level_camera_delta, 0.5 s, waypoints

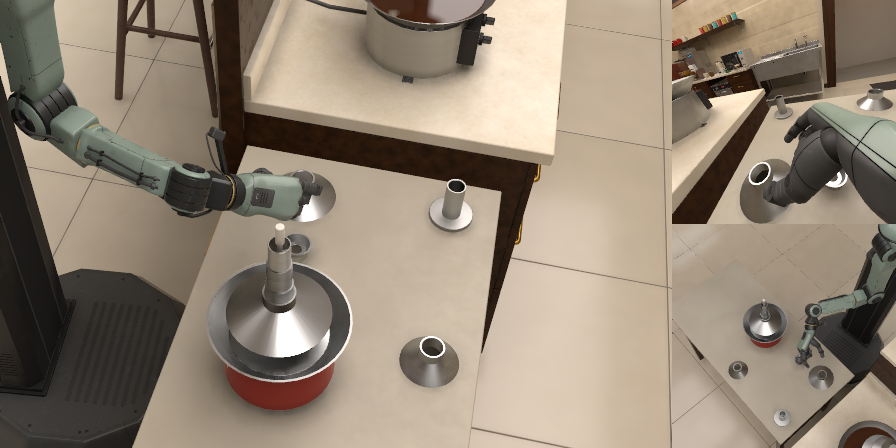R -22 1348 1244, 23 64 73, 95 0 -30, 52, tips 19 7 149, 19 105 150, 8 53 89, -13 48 80. Camera 1464, 4 76 65, 100 -5 0

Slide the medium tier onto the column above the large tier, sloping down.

R511529534500494500501t500501500i500500500m500499499r500500500
